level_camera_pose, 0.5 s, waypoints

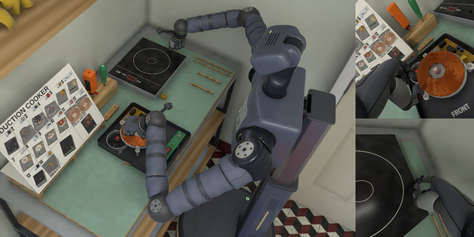R 94 1371 1475, 3 96 -27, -9 28 96, 0, tips 33 78 95, 29 109 121, 5 40 64, -10 38 59, -22 37 54. L -61 1301 917, 1 100 -1, 80 -1 -60, 8, tips 18 -31 106, 18 -64 107, 6 -44 74, -10 -40 66, -21 -39 59. Base. Camera 2253, 7 79 61, 100 -8 0
R524843619503596473491528596000t500500500i500500500m500500500r500500500l500500500 L485825479501600499580499440008t500500500i500500500m500500500r500500500l500500500 B500500500

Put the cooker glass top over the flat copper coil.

R521843615503596472489528595000t500499500i502494502m500500501 L485825479501600500580499440008t500501500r500500498l501500500
